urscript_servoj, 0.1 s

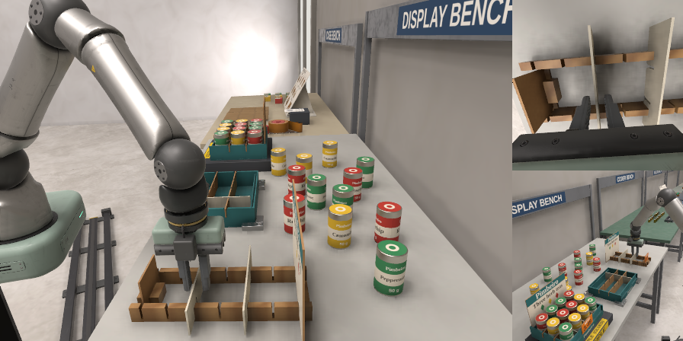R joints 21 36 -24 101 19 47 -130, 449 -328 50, 0 0 -100, 97 -25 0, 22. Torso joints 479. Base. Camera 467 -835 449, 18 91 -36, 98 -21 -5
servoj([0.3628, 0.6345, -0.4180, 1.7651, 0.3382, 0.8142, -2.2643])
rq_move(205)
set_torso([0.479])
set_base([0.000, 0.000, 0.0000])

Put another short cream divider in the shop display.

servoj([0.3628, 0.6350, -0.4182, 1.7643, 0.3381, 0.8149, -2.2639])
rq_move(255)
set_base([0.000, 0.000, -0.0001])
